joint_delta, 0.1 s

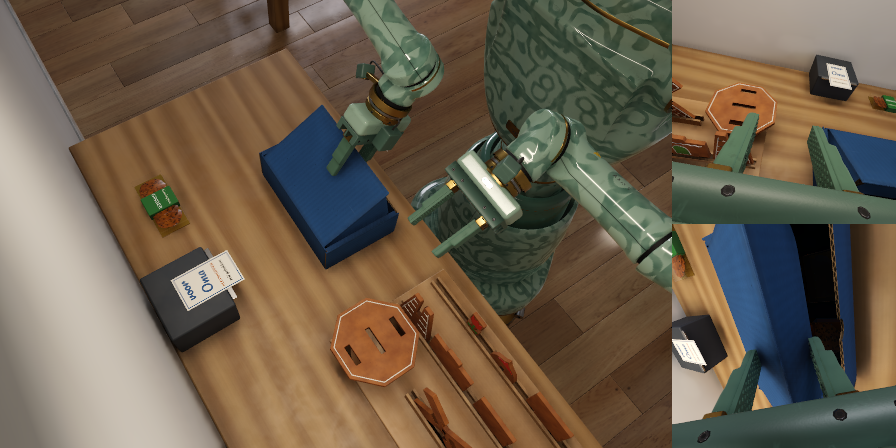R joints 114 27 -106 116 -142 93 -20, 521 -85 966, 51 -2 -86, -86 6 -51, 49. L joints 106 40 -97 136 62 -106 128, 529 115 1048, 89 -8 -46, -9 -100 -1, 50. Torso joints 270. Base. Camera 871 313 1793, -29 -34 -89, -80 59 3

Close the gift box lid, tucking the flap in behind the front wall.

R491495474533437505551499 L499498500500500499501500 B500500500
